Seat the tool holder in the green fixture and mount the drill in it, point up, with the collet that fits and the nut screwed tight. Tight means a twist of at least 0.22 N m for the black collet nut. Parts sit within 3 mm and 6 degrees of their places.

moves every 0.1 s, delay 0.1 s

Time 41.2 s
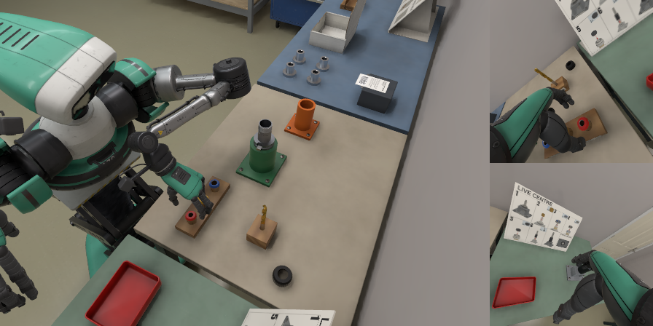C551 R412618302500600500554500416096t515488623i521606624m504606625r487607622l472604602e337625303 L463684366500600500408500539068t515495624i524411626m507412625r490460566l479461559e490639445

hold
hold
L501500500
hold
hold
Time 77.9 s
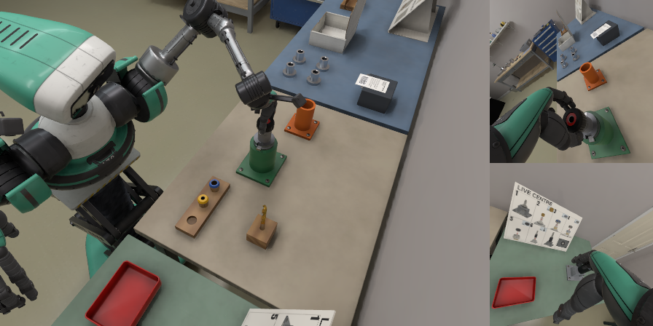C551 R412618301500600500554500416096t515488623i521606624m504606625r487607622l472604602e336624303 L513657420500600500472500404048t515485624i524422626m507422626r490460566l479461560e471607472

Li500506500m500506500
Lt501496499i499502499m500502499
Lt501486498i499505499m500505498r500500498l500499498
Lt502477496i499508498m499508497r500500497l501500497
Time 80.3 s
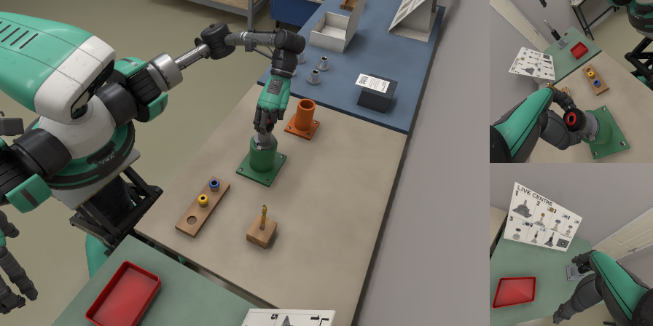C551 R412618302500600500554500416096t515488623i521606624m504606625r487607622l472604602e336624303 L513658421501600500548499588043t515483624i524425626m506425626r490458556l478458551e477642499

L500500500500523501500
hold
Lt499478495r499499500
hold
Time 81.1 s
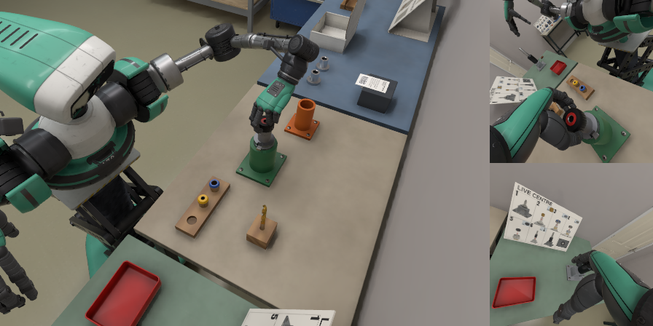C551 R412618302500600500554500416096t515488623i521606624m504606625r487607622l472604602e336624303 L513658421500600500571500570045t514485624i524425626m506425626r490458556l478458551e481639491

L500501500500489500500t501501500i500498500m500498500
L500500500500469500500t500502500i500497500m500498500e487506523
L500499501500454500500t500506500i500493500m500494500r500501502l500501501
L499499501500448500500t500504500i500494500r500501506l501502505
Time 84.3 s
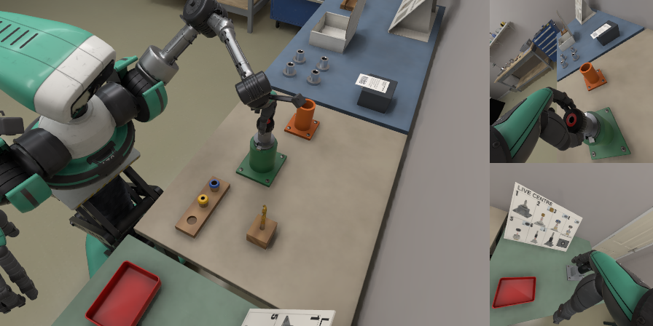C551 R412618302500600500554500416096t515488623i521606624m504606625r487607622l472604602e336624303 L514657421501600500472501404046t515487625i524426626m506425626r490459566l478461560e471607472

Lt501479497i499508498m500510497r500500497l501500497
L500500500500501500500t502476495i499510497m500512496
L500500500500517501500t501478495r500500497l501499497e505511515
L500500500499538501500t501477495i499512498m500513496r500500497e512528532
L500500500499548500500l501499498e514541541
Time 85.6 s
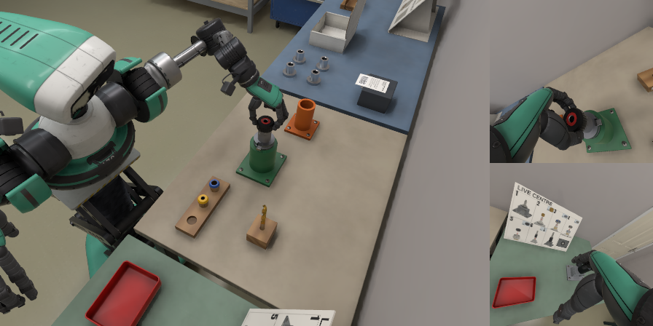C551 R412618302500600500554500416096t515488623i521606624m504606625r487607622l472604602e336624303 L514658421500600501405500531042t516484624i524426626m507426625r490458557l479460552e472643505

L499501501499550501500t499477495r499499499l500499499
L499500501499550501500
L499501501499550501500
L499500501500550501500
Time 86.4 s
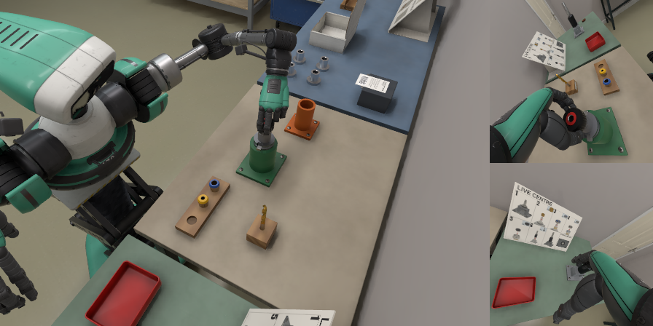C551 R412618301500600500554500416096t515488623i521606624m504606625r487607622l472604602e336624303 L513658420501600500525500597042t515483624i524426626m507425626r489457556l478458551e475644502

L500500501
L500500501501503501500
hold
L500500501t500481497i499510498m499512497
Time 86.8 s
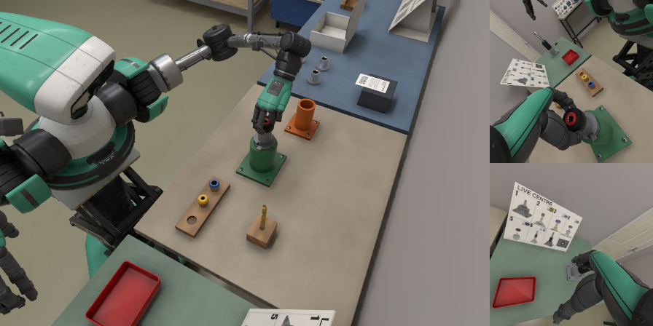C551 R412618301500600500554500416096t515488623i521606624m504606625r487607622l472604602e336624303 L513658421500600499553500585042t515483624i524426626m507425626r489457556l478458551e479642496

Lt500492499i499504499m500505499
Lt500501500i500499500m500499500
Lt500501500i500499500
Lt500502500i500499500m500499500
Lt500502500i500498500m500499500
Lt500504500i500496500m500496500
Lt500505500i500493500m500493499r500501502l500501501
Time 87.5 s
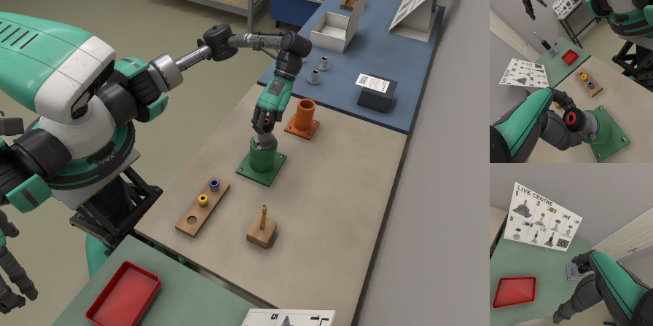C551 R412618302500600500554500416096t515488623i521606624m504606625r487607622l472604602e336624303 L513658421500600500553500585048t515486624i524423626m506423626r489457556l478458551e479642496

Lt500503500i500495500r500502506l501502505
Lm500498500r500501505l501501504
L499499500r501503505l500500504
L499492500500496500500m500501500r501502504l501501504
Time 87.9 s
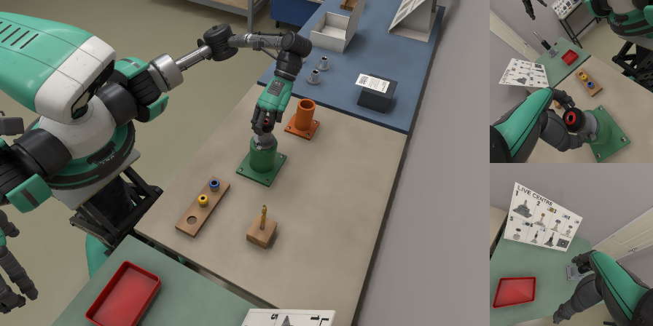C551 R412618302500600500554500416096t515488623i521606624m504606625r487607622l472604602e336624303 L513658421500600500553500585058t515490624i524417626m506416625r490459560l478460555e479642496

L500483500500492500500l501501504
L500477494500489500500r500500502
L499476486500486500500e499488496
L499483473500483500500r500499501
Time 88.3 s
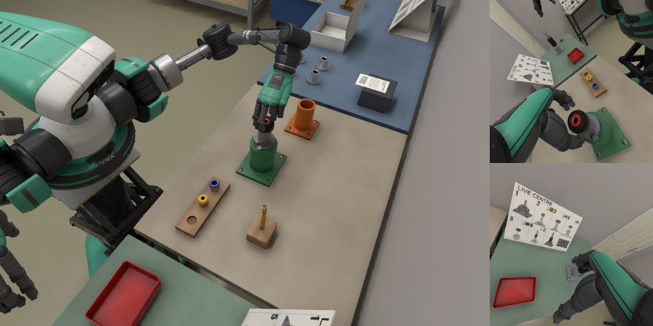C551 R412618302500600500554500416096t515488623i521606624m504606625r487607622l472604602e336624303 L513652420500600500544500590058t515490624i524417626m506417625r491461564l479461559e479640495

L499491462500483500500
L499498456500483500500r500499501
L499501455500483499500
L499504455500483499500e504487482
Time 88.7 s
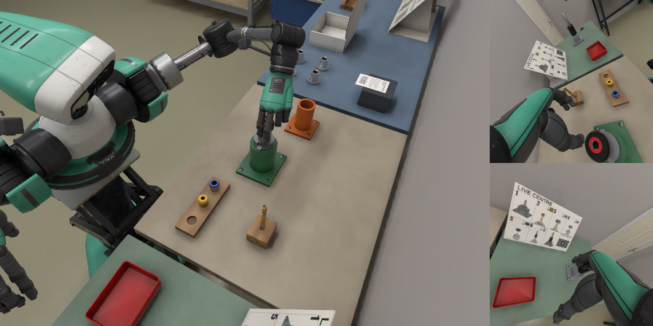C551 R412618302500600500554500416096t515488623i521606624m504606625r487607622l472604602e336624303 L513647405499600500520500598058t515490624i524417626m506417625r491460566l479461559e480635490

L499506455499483500500e504486480
L499509456499483500500
L499512456500483499500
L498515456500483499500
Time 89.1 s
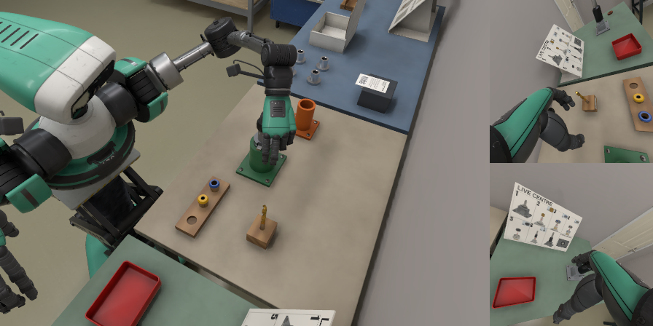C551 R412618302500600500554500416096t515488623i521606624m504606625r487607622l472604602e336624303 L513649385499600500494500600058t515490624i524417626m506417625r491460566l479461559e483629481

L498516457499483499500
L499517458499483499500e501487470
L499516459500484500500e499486467
L499515469500487500500
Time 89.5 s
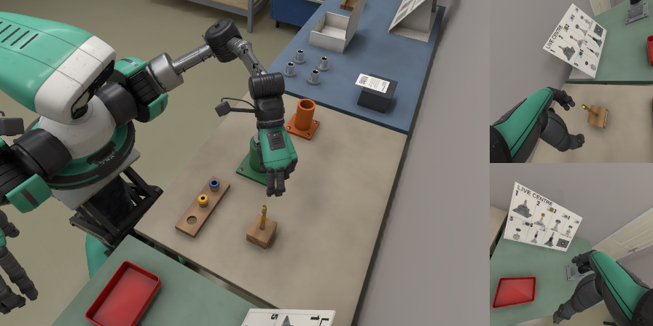C551 R412618302500600500554500416096t515488623i521606624m504606625r487607622l472604602e336624303 L513656366499600500469499595058t515490624i524417626m506417625r491460566l479461559e484624469

L499514481499490499500
L500509492499494499500
L500503498
hold
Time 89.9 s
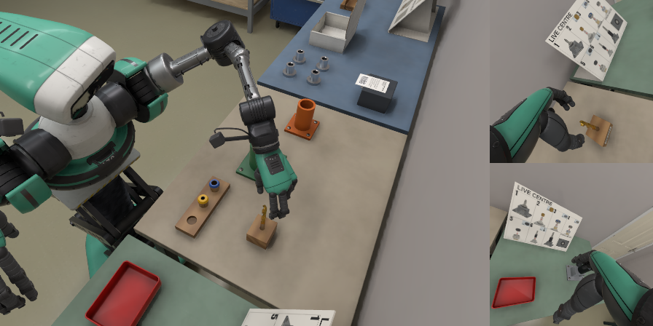C551 R412618301500600500554500416096t515488623i521606624m504606625r487607622l472604602e336624303 L513661357500600500455500589058t515490624i524417626m506417625r491460566l479461559e484622461

hold
L498510502t500498500i500501500m500502500
L497520503t500493500i500507500m500507500
L498524503t500488500i500512500m500512500
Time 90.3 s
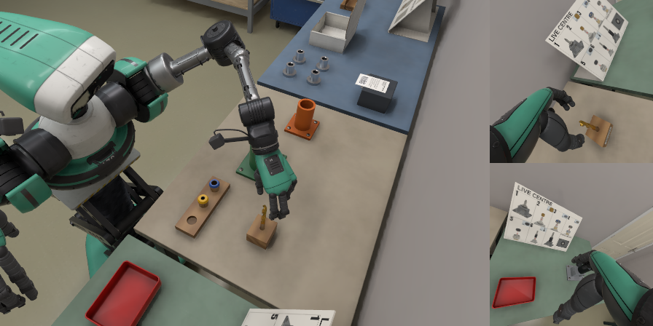C551 R412618302500600500554500416096t515488623i521606624m504606625r487607622l472604602e336624303 L512663357500600500455500589057t515489624i524417626m506417625r491460566l479461559e484622461

L499523502t500488500i500512500m500512500e502504502
L499522500t500490500i500506500m500505500
L499520500t500497500i500505500m500504500
L499519500t500497500
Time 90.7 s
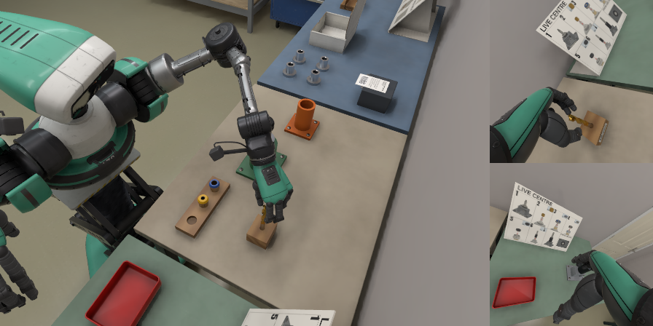C551 R412618302500600500554500416096t515488623i521606624m504606625r487607622l472604602e336624303 L512673358500600500455500589032t515477625i524430626m506430625r491460566l479461559e485625462

L500516500t500497499i499505499m500503499
L500510501t500499500i500501500m500501500
hold
Li500499500
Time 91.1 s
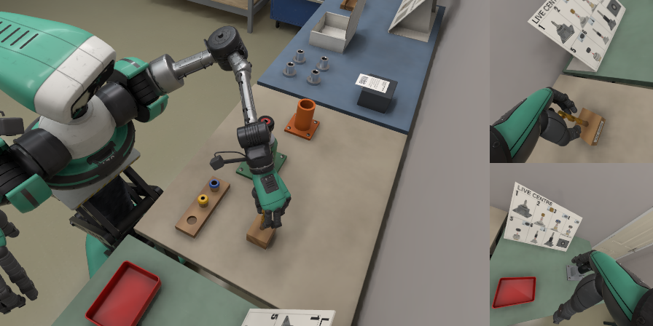C551 R412618302500600500554500416096t515488623i521606624m504606625r487607622l472604602e336624303 L512680358500600500455500589025t515473624i524434625m506433625r491460566l479461559e486627463

hold
Lt500499500
hold
Lt500494500i500505500m500505500
hold
Lt500495500i500505500m500505500
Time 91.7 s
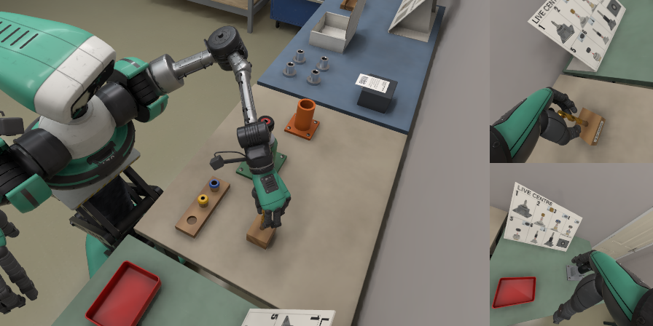C551 R412618302500600500554500416096t515488623i521606624m504606625r487607622l472604602e336624303 L512680358500600500455500589021t515471625i524435625m506435625r491460566l479461559e486627463

Lt500495500i500505500m500505500
Lt500495500i500505500m500505500
Lt500495500i500505500m500505500
Lt500495500i500505500m500505500
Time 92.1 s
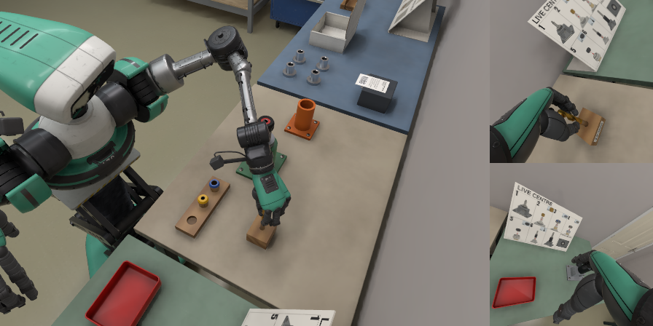C551 R412618302500600500554500416096t515488623i521606624m504606625r487607622l472604602e336624303 L512680358500600500455500589009t515465625i524442626m506441625r491460566l479461559e486627463

Lt500499500m500505500
Li500500499m500506500
Lt500494498i499503499m500502499r500500499
Lt501492498r500500497l500500498
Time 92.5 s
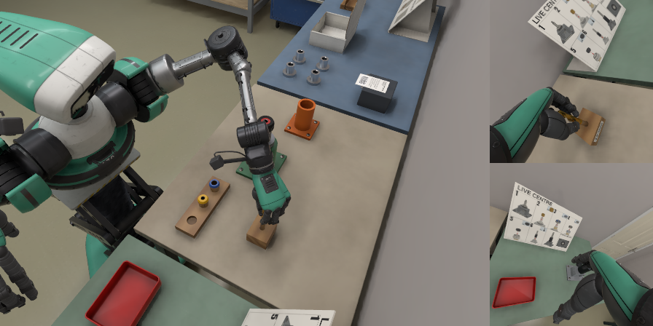C551 R412618302500600500554500416096t515488623i521606624m504606625r487607622l472604602e336624303 L512680358500600500455500589006t515465625i524444625m507446626r491460566l479461559e486627463

Lm500500499
Lt500494498m500501499r500500497l500500497
hold
hold
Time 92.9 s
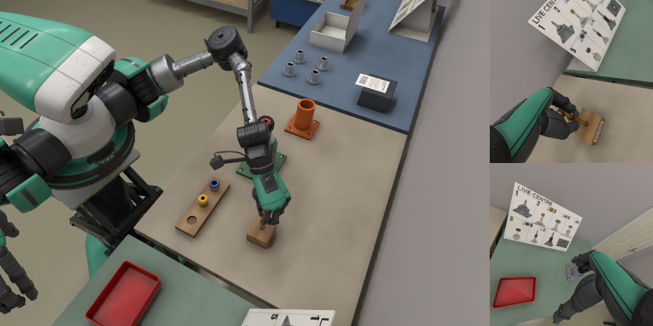C551 R412618302500600500554500416096t515488623i521606624m504606625r487607622l472604602e336624303 L512680358500600500455500589004t515463625i524443626m507444626r491460562l479461557e486627463

L500493500500496500500r499499499l500499499
L500485500500492500500
L500479500500490500500e494487497
L500478500500489500500e492484497
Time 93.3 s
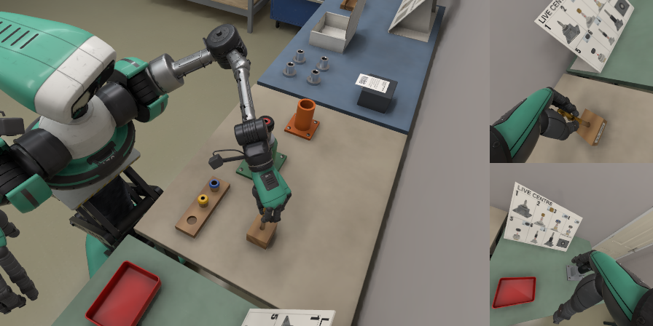C551 R412618302500600500554500416096t515488623i521606624m504606625r487607622l472604602e336624303 L512676358500600500448500585004t515463624i524443626m507444626r490459561l478460555e485625462

L499477501500489500500
L500475504501488500500
L501470511501488500500
L501465520500488499500
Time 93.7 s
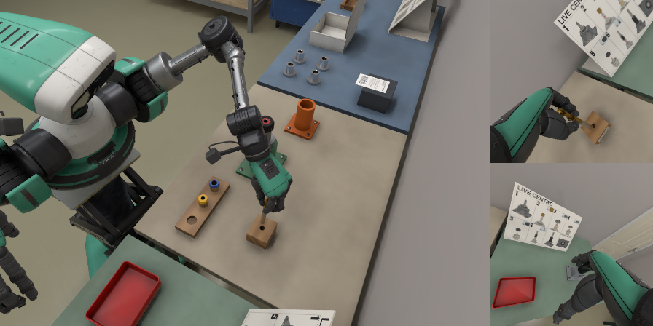C551 R412618302500600500554500416096t515488623i521606624m504606625r487607622l472604602e336624303 L512665359500600500434500575004t515463624i524443626m507444626r490459561l478460555e482619461

L501462528500488499500
L501461532501489500500e494496520
L501461533501490500500t501495499m499503498r500500499e497502519
L502462533501489500500e498504517
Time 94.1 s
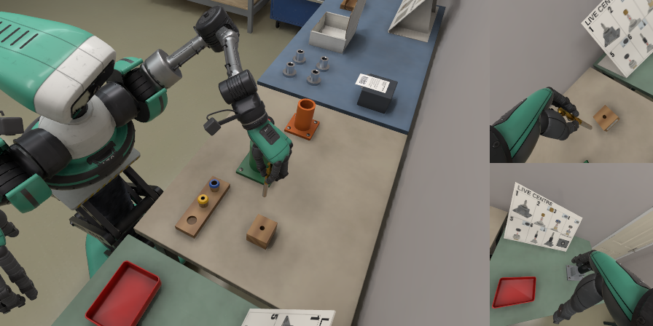C551 R412618302500600500554500416096t515488623i521606624m504606625r487607622l472604602e336624303 L512649371500600500422500562004t515463624i524443626m507444626r490459561l478460555e479616469

L502463534500489500500e499505515
L501464535500489500500e500505513
L501467538501489500500e499505514
L502471542501488500500e495502516
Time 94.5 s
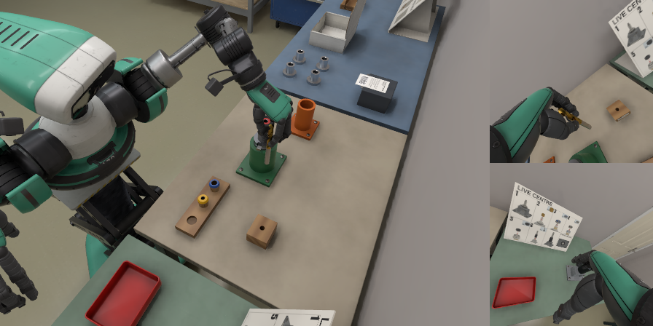C551 R412618302500600500554500416096t515488623i521606624m504606625r487607622l472604602e336624303 L513634386500600499412501548004t515463625i524443626m506445625r490459561l478460555e478618476

L502478545501488501500i499504499m500501500e493503521
L502485547501488501500e496510523
L502493549501489500500e498516524
L503501548501490500500e496518526
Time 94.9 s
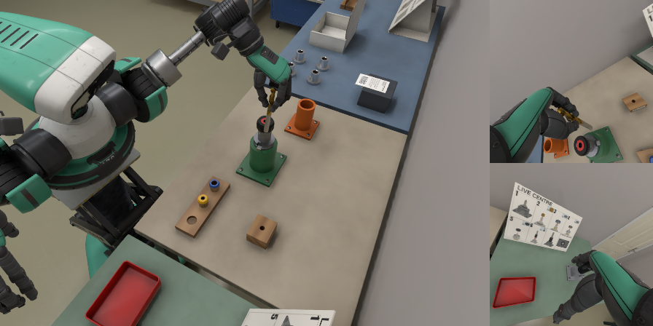C551 R412618302500600500554500416096t515488623i521606624m504606625r487607622l472604602e336624303 L513625406500600499405500531004t515463625i524443626m506445625r490459561l478460555e476620485

L502506538501491500500
L501508525501493500500
L500506512501496500500
hold
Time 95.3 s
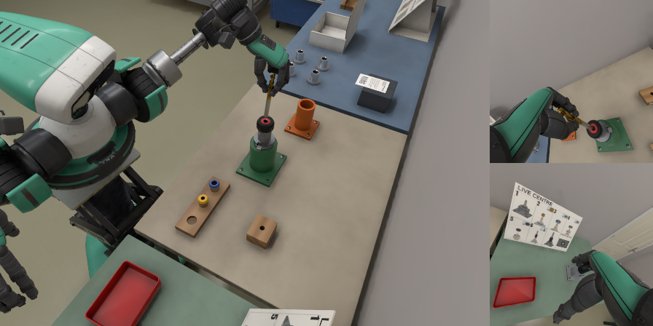C551 R412618302500600500554500416096t515488623i521606624m504606625r487607622l472604602e336624303 L514628421500600499402501520004t515463625i524443626m506445625r490459561l478460555e475627494

hold
hold
L498503501499500498500
L497506501498500496500
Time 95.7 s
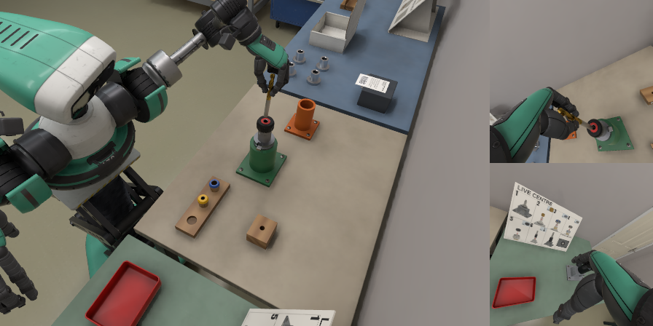C551 R412618302500600500554500416096t515488623i521606624m504606625r487607622l472604602e336624303 L514628421501600499402501519004t515463625i524443626m506445625r490459561l478460555e475628495

L497507501498500496500
L498506500e502510504
L499505500
L500505500
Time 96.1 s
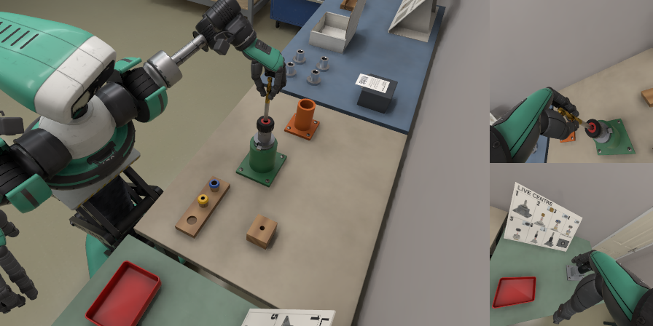C551 R412618302500600500554500416096t515488623i521606624m504606625r487607622l472604602e336624303 L513632421505600497402506519004t515463625i524443626m506445625r490459561l478460555e475631497

L499506500499500500500
L499507500
L500506501
hold
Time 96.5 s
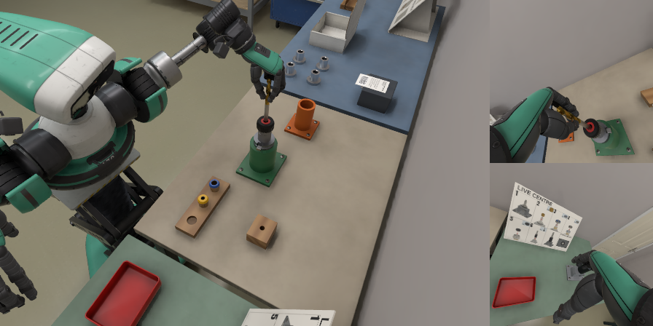C551 R412618302500600500554500416096t515488623i521606624m504606625r487607622l472604602e336624303 L513634421506600496402506519003t515463625i524443626m506445625r490459561l478460555e475633498

hold
hold
L500509500
L500517500
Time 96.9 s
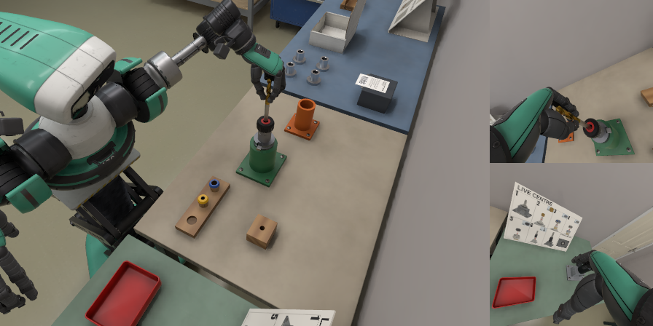C551 R412618302500600500554500416096t515488623i521606624m504606625r487607622l472604602e336624303 L513634421506600496402506519003t515463625i524443626m506445625r490459561l478460555e475634498

L500521501
L500521501
L500520500t500496499i499505498m501500500
L501520500
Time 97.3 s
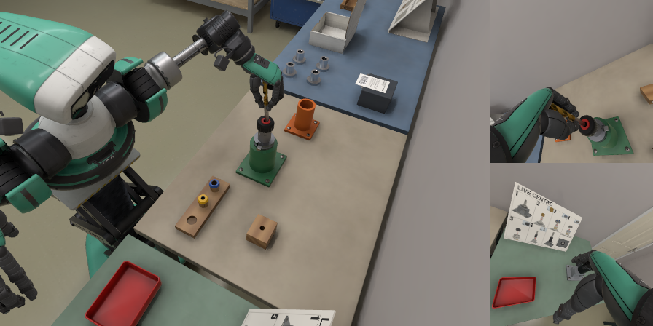C551 R412618302500600500554500416096t515488623i521606624m504606625r487607622l472604602e336624303 L512642421506600496402506519004t515464625i524444626m506445625r490459561l478460555e474637500

L502519501i500503498m500501499
L501514502
L500507501
hold
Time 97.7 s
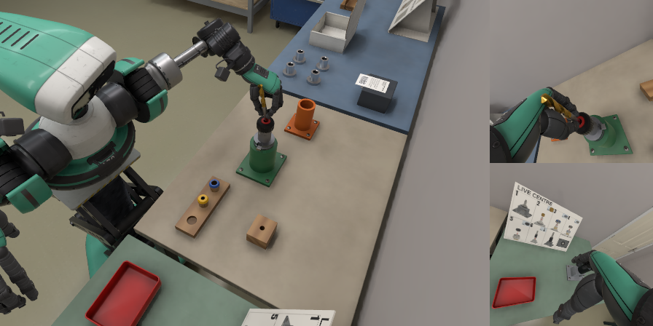C551 R412618302500600500554500416096t515488623i521606624m504606625r487607622l472604602e336624303 L513648421505600496402506519004t514464625i524444625m506446624r490459561l478460555e474641502

L500501500
hold
hold
L501501501499500502500
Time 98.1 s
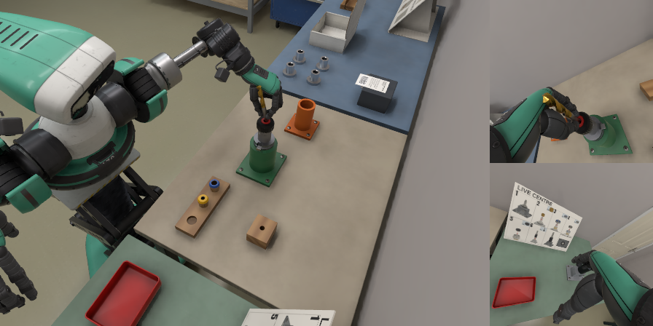C551 R412618302500600500554500416096t515488623i521606624m504606625r487607622l472604602e336624303 L513648421505600497402506519004t514464625i524444625m506446624r490459561l478460555e474641502

L502501502498500504500
L503500502496500506500
L504500503495500507500
L504500503494500508500t502494498
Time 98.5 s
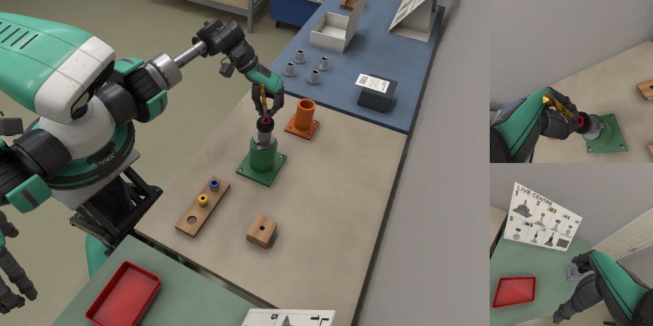C551 R412618302500600500554500416096t515488623i521606624m504606625r487607622l472604602e336624303 L513648421499600492402500519004t514464625i525444625m506446624r490459561l478460555e474641503

L504500503494500509500m500500501
L503501503494500508500
L503500502495500506500
L502499501497500504500
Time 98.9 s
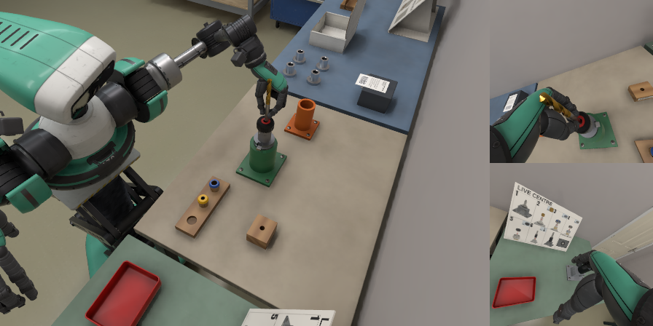C551 R412618302500600500554500416096t515488623i521606624m504606625r487607622l472604602e336624303 L514648422487598484402490519004t515464625i525444625m506446625r490459561l478460555e473643504

L501498501
L499497500499500501500
L497497499
hold
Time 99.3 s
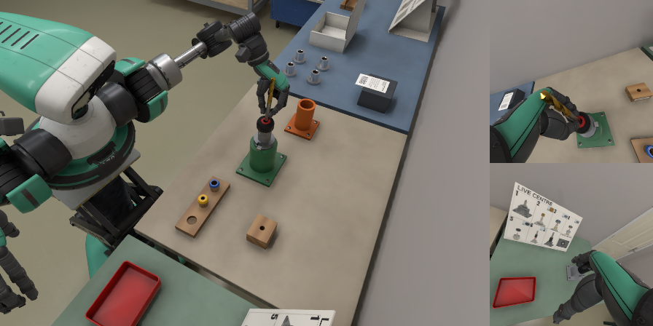C551 R412618302500600500554500416096t515488623i521606624m504606625r487607622l472604602e336624303 L514648422484597481403487520004t515463624i525444625m506445625r490459561l478460555e473643504

hold
L500499500
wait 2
L498499500500500498500
L497500500499500497500
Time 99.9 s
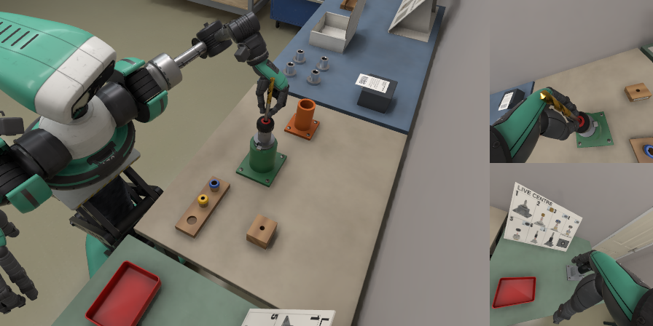C551 R412618302500600500554500416096t515488623i521606624m504606625r487607622l472604602e336624303 L514647422484597481403488520004t515463624i525444625m506445625r490459561l478460555e473643504

L498501501
L500502501
L501502500
L500503500
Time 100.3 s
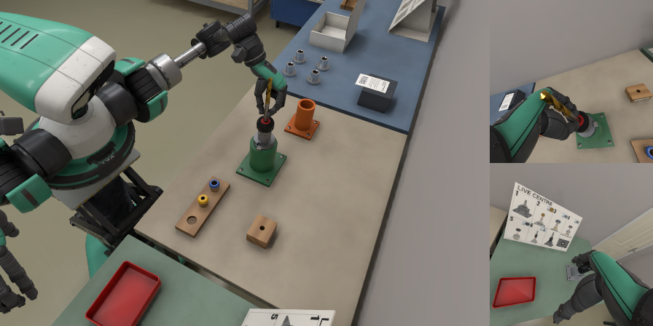C551 R412618302500600500554500416096t515488623i521606624m504606625r487607622l472604602e336624303 L513648422486597480402490520004t515463624i525444625m506445625r490459561l478460555e472644505

L499503500
L499503500
Lt501495499i498504499m500502499
hold
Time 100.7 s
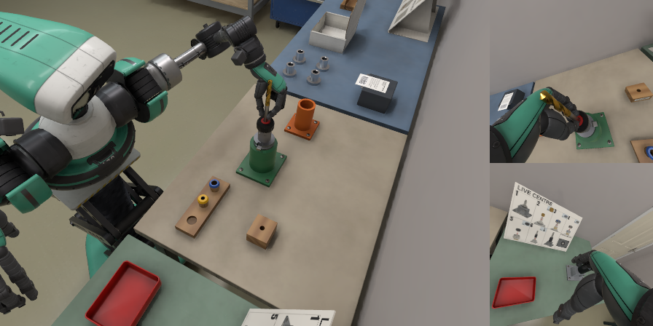C551 R412618302500600500554500416096t515488623i521606624m504606625r487607622l472604602e336624303 L513650422486597480402490520004t515463624i525443625m506445625r490459561l478460555e472645505

hold
L500502500
L500505501
L499505501
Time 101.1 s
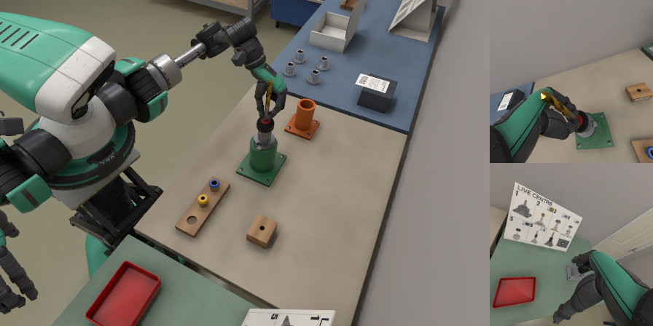C551 R412618302500600500554500416096t515488623i521606624m504606625r487607622l472604602e336624303 L514650422486597480402490520004t515463625i524443626m506446625r490459561l478460555e472645505

L499505500
L500503500
hold
hold
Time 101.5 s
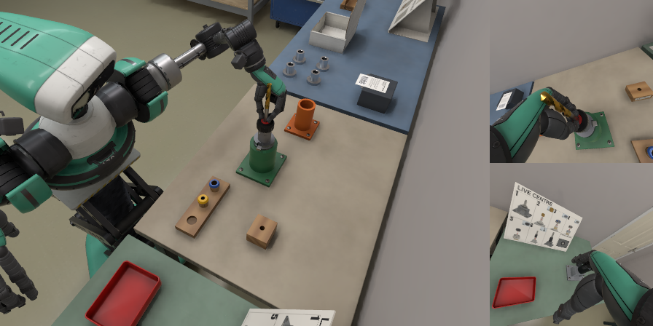C551 R412618302500600500554500416096t515488623i521606624m504606625r487607622l472604602e336624303 L513652422487597480402490520004t515463625i524443626m506446624r490459561l478460555e472646506

Lt500496499i499504499m501499500
Lr500500501
Lt500497499
Lm500499501r500500502l501501501
Li499504499
Ll500500501
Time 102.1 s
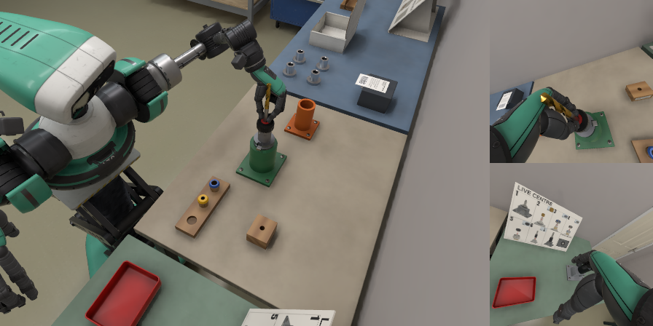C551 R412618302500600500554500416096t515488623i521606624m504606625r487607622l472604602e336624303 L513652422486597481402490520004t515464625i524443626m506446624r490459562l479460556e472646506

Lm500498501r500500501l500500501
Li500503499
hold
Lr500500501
